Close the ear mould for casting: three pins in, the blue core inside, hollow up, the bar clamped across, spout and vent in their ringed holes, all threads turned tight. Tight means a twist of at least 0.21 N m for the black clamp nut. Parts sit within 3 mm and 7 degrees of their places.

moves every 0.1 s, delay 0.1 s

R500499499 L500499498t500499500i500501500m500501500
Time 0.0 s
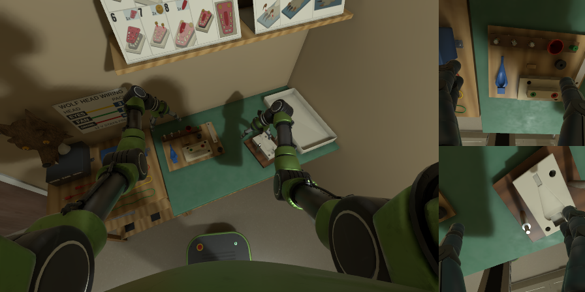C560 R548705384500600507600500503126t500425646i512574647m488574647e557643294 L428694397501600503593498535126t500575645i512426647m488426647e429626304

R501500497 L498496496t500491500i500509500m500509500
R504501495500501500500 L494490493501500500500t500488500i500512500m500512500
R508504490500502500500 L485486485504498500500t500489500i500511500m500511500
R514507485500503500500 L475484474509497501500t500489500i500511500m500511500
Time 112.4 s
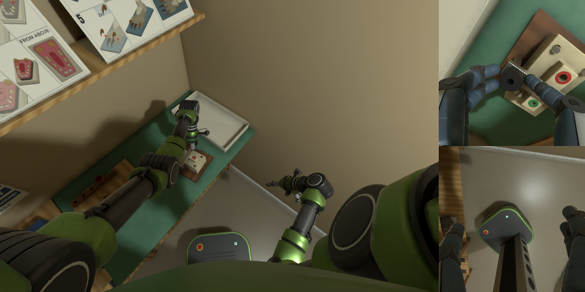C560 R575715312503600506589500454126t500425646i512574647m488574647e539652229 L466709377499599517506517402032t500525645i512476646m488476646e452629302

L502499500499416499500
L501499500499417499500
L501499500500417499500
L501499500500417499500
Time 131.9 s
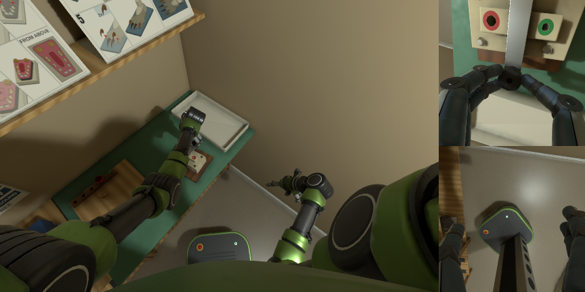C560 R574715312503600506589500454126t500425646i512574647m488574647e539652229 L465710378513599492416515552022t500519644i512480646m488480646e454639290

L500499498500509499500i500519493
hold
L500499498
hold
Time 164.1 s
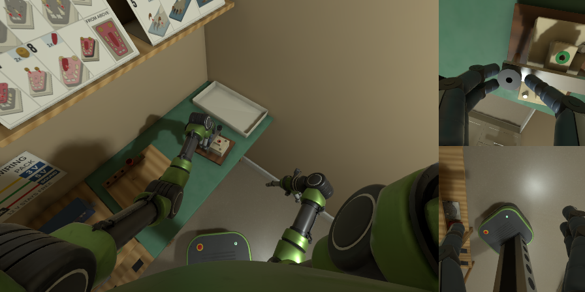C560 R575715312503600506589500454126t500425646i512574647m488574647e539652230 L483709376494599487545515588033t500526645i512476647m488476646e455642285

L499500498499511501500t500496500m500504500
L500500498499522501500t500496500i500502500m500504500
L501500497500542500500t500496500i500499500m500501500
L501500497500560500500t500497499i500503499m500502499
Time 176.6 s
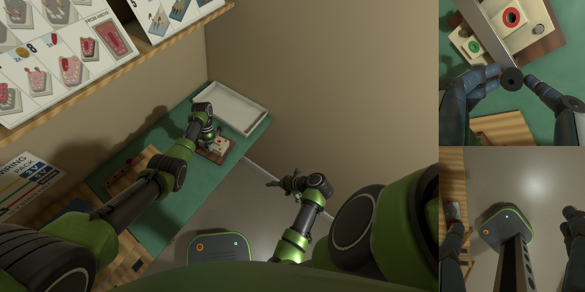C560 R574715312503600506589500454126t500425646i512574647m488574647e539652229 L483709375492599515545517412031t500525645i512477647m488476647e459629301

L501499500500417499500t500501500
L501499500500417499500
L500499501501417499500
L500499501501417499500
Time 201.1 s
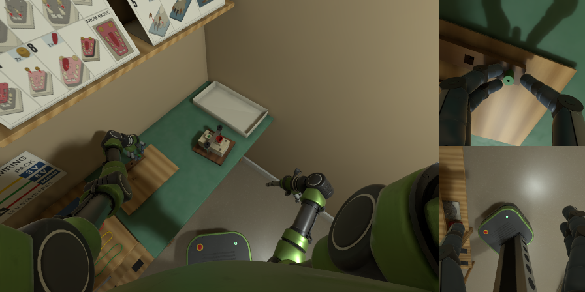C560 R575715312503600506589500454126t500425646i512574647m488574647e540652229 L386730370498600495545506589022t500520645i512480646m488481646e416636289

Lt500498500i500502500m500501500
Lt500501500i500500501m500499500
L501499499t500498500i500502500m500503500
Lt500497501i500504501m500504501
hold
Lt500496500i500505500m500505500
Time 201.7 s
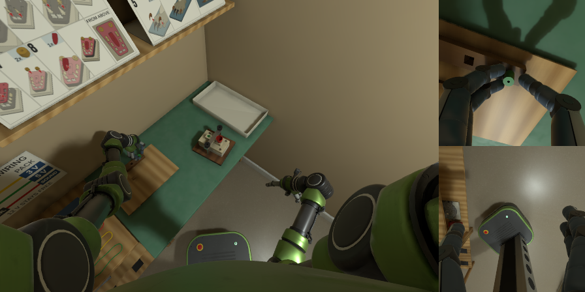C560 R575715312503600506589500454126t500425646i512574647m488574647e540652230 L385731370497600495545506589016t500517645i512484646m488484647e416636289

Lt500495500i500506500m500506500
Lt500495500i500506500m500506500
Lt500495500i500506500m500506500
Lt500499499i500502499m500502499
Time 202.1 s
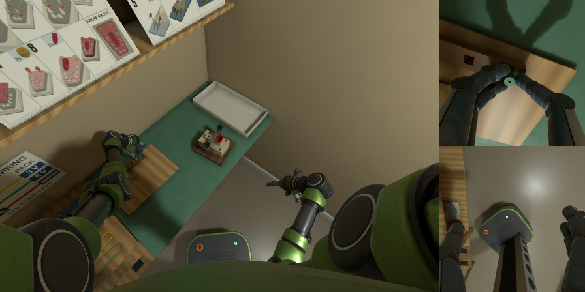C560 R575715312503600506589500454126t500425646i512574647m488574647e540652230 L386731370497600495545506589006t500512646i512489647m488489647e416636289

Lt500496498i500504498m500503498
Lm500503498
Lt500495498i500504498
Lm500503499
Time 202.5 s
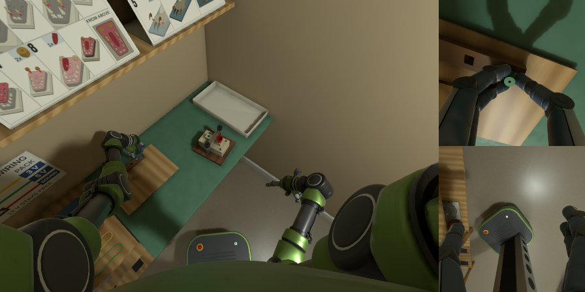C560 R575715312503600506589500454126t500425646i512574647m488574647e540652230 L386731370497600495545506589004t500512645i512490647m488491647e416636289

hold
hold
L501491499
L501482499
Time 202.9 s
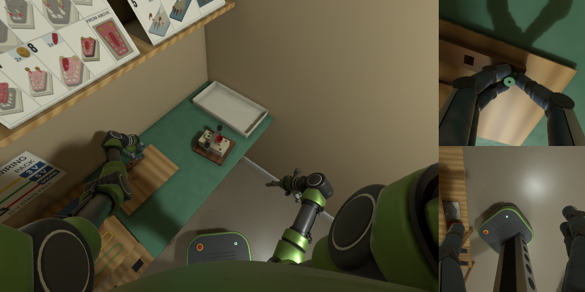C560 R575715312503600506589500454126t500425646i512574647m488574647e540652230 L386731370497600495545506589004t500511645i512490647m488491647e416636289

L504468500502500501500
L509457500505500502500
L522453503514501505500
L536454504524502508500
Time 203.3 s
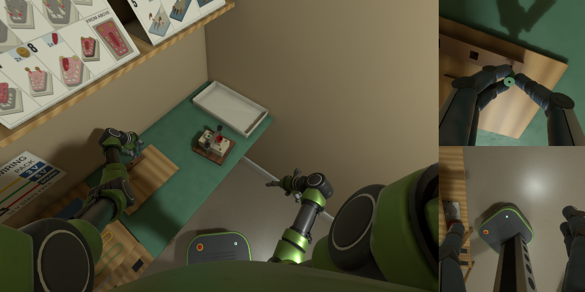C560 R575715312503600506589500454126t500425646i512574647m488574647e540652229 L386723371497600497545504589004t500511645i512490647m488491647e419640284

L550461505533504511500
L559467507539506511500
L566473509536508508500
L572476512530509504500
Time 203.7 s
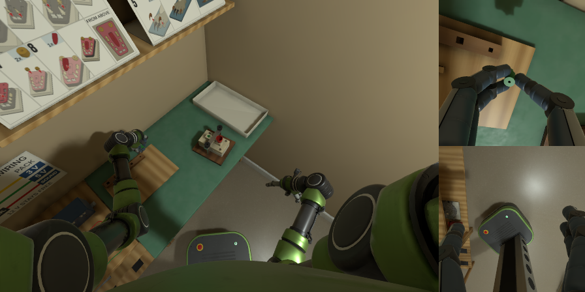C560 R575715312503600506589500454126t500425646i512574647m488574647e540652230 L398711374488596526548483586004t500511645i512490647m488491647e431651265

L577479515520510501500
L580483518511510498500
L582486519505511496500
L582488519502511495500
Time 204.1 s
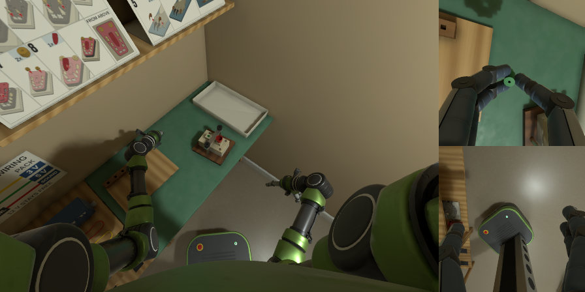C560 R575715312503600506589500454126t500425646i512574647m488574647e540652230 L421704379488585551557464574004t500511645i512490647m488491647e439654255

L582489518501511495500
L582491518498511495500
L581493519487511496500
L577496520475510498500
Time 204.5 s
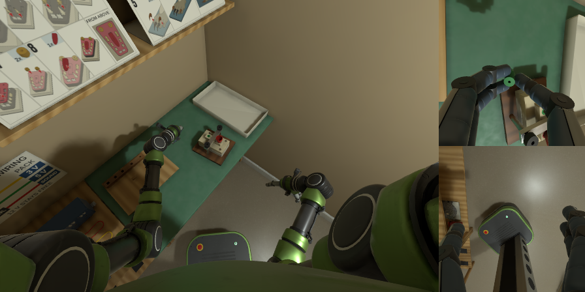C560 R575715312503600506589500454126t500425646i512574647m488574647e540652230 L446700385498585552563460567004t500511645i512490647m488491647e441653258

L571497521465509501500
L565500519460507504500
L559504517464504505500
L553508513471503505500
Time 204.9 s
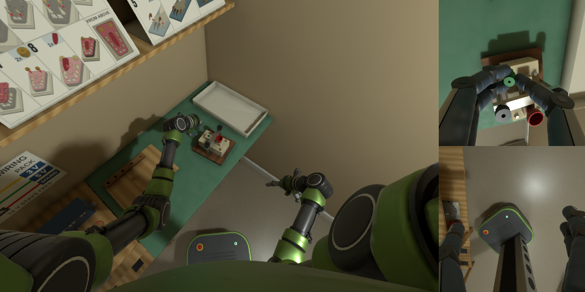C560 R575715312503600506589500454126t500425646i512574647m488574647e540652230 L470701391503597524570481569004t500511645i512490647m488491647e447646279

L539512508482501504500
L524514503490501502500
L510512500
L503507499
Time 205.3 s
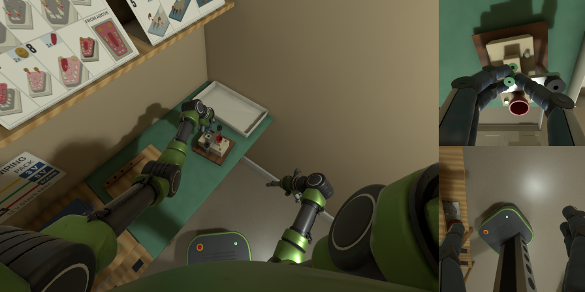C560 R574715311503600506589500454126t500425646i512574647m488574647e539652229 L483704394498600499572503569004t500511645i512490647m488491647e454632298

hold
hold
hold
hold
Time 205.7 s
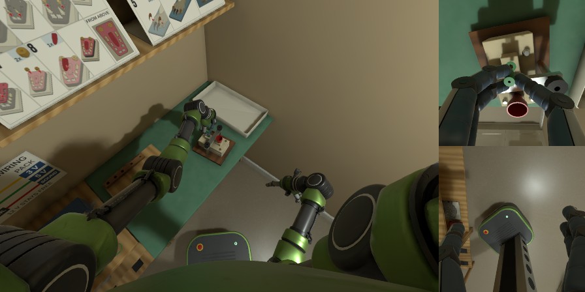C560 R575715312503600506589500454126t500425646i512574647m488574647e539652229 L485706394498600497572503569004t500511645i512490647m488491647e455631301

hold
hold
L498499498
hold
hold
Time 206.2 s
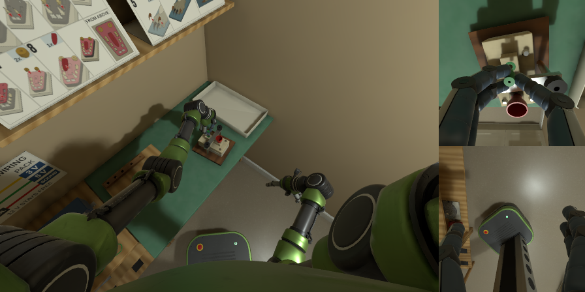C560 R575715312503600506589500454126t500425646i512574647m488574647e539652229 L484706394498600497572503569004t500511645i512490647m488491647e455631300

hold
hold
L500501498
L500504498499500501500
L500506498498500501500
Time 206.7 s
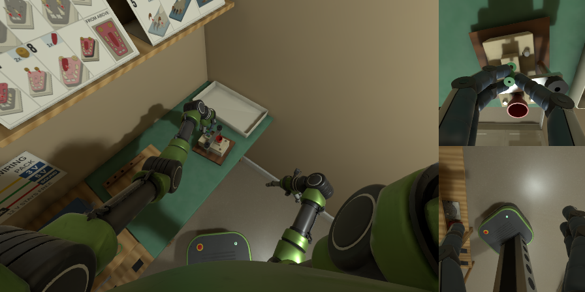C560 R575715312503600506589500454126t500425646i512574647m488574647e539652229 L484707394498600497572503569004t500511645i512490647m488491647e455631300

L500506499
L500506499
L500506499
L500506498
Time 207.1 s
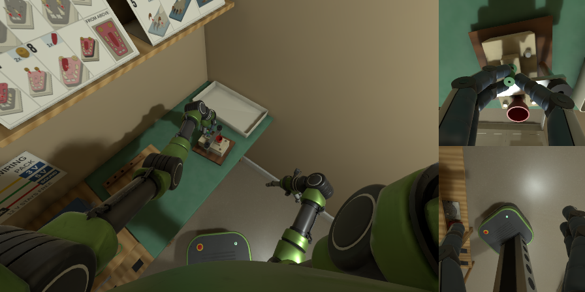C560 R575715312503600506589500454126t500425646i512574647m488574647e539652229 L484709394497600496572505569004t500511645i512490647m488491647e456629302

L500506498
L500505498
L500505499
L499506499
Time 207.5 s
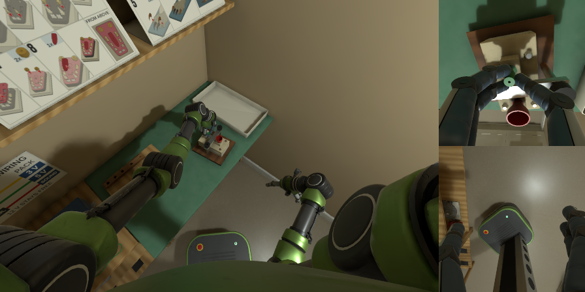C560 R575715312503600506589500454126t500425646i512574647m488574647e539652229 L484711394497600496572505569004t500511645i512490647m488491647e456628303

L499506499
L499506499
L500505498
L500504498
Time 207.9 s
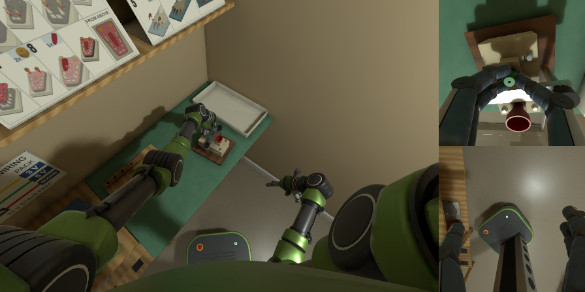C560 R575715312503600506589500454126t500425646i512574647m488574647e539652229 L484713394497600496572505569004t500511645i512490647m488491647e456627304

hold
hold
L499501498
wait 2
Lt500497499
Lt500499500i500501500m500501500
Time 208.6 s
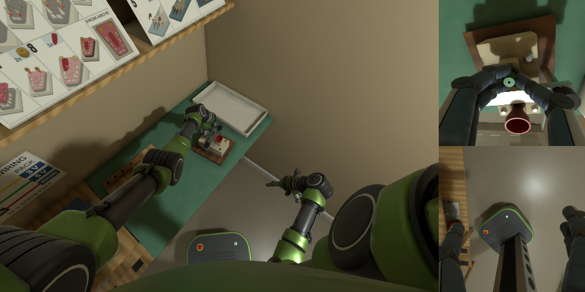C560 R575715312503600506589500454126t500425646i512574647m488574647e539652230 L484714394497600496572505569005t500512645i512489647m488490647e456627305

Lt500501500i500499500m500499500
Lt500502500i500498500m500498500
Lt500504500i500497500m500496500
Lt500505500i500496500m500495500
Lt500512501i500488500m500487500
Lt500508500i500487500m500487500
Lt500505500i500487500
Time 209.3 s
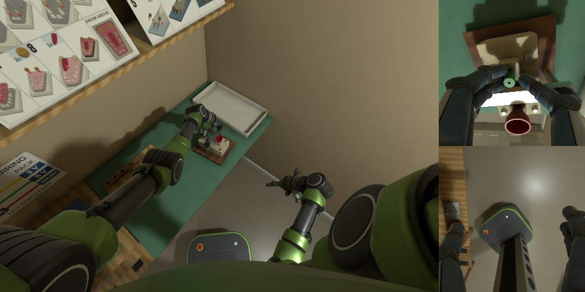C560 R575715312503600506589500454126t500425646i512574647m488574647e539652229 L484714394497600496572505569021t500520645i512483646m488482647e456627305

Li500491500m500498500
L499498499i500499500
L499491499i500503500m500502500
L499482498501500500500i500504500
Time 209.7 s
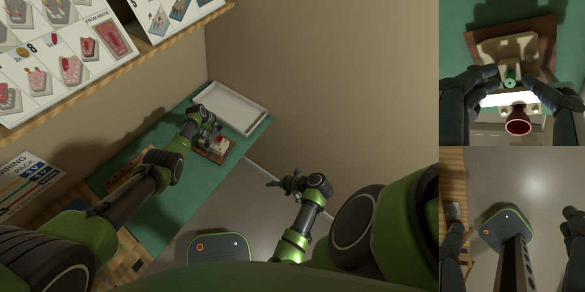C560 R575715312503600506589500454126t500425646i512574647m488574647e539652229 L484714394497600496572505569030t500523645i512474646m488477647e456627304

L499469494504500499500
L498458488508500498500
L495452481516500496500
L493452473523500494500
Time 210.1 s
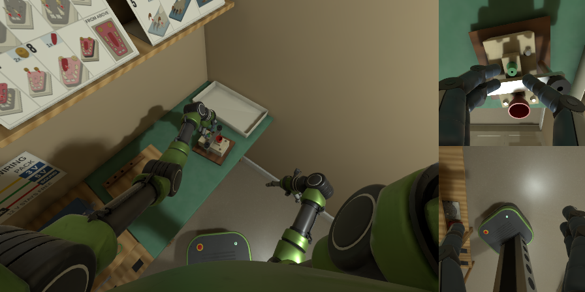C560 R574715312503600506589500454126t500425646i512574647m488574647e539652229 L484705392498600501572501569028t500523645i512477646m488478647e455633298

L491455467529500492500
L490458463531500492500
L490463462530500492500
L491469467522500494500
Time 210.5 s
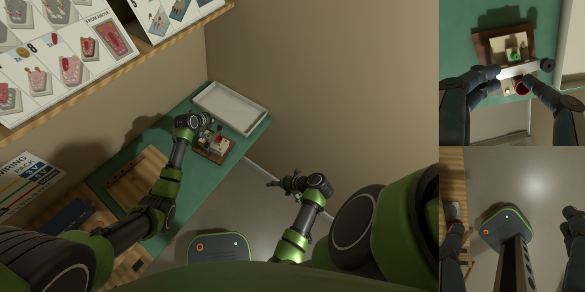C560 R575715312503600506589500454126t500425646i512574647m488574647e539652230 L482691384506595529571475566028t500523645i512477646m488478647e450648275

L493477474514500496500
L496486485507500498500
hold
hold
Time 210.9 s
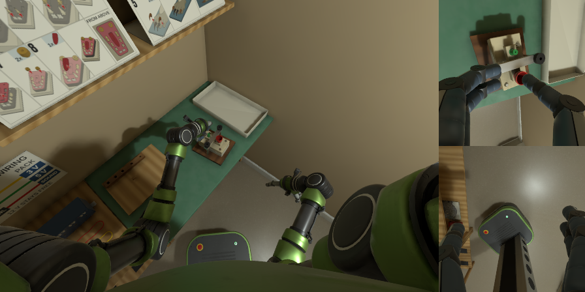C560 R575715312503600506589500454126t500425646i512574647m488574647e540652230 L480684377510589544570462561028t500523645i512477646m488478647e446653258

hold
L499499498
hold
hold
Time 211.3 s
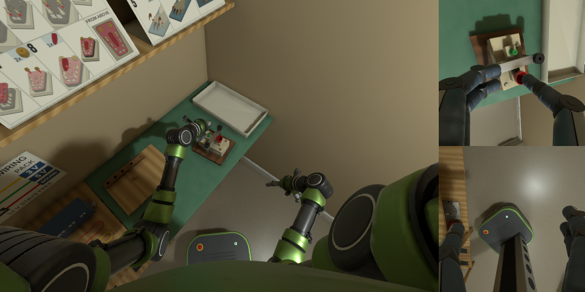C560 R575715312503600506589500454126t500425646i512574647m488574647e539652230 L480684377510589544570462560028t500523645i512477646m488478647e446653257

hold
hold
hold
hold
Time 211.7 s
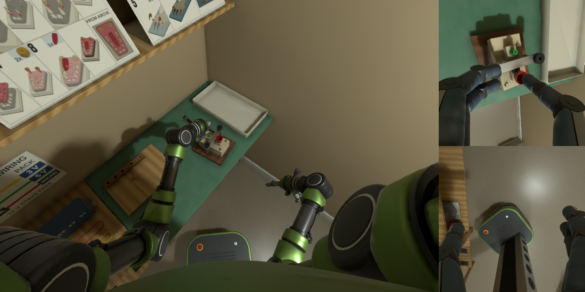C560 R575715312503600506589500454126t500425646i512574647m488574647e539652230 L480684377510589544570462560028t500523645i512477646m488478647e446653257

hold
hold
hold
hold
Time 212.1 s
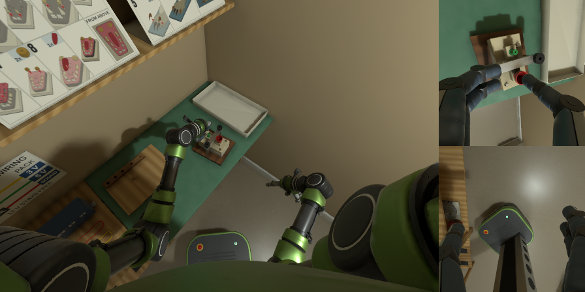C560 R575715312503600506589500454126t500425646i512574647m488574647e539652230 L480684377510589544570462560028t500523645i512477646m488478647e446653257

done
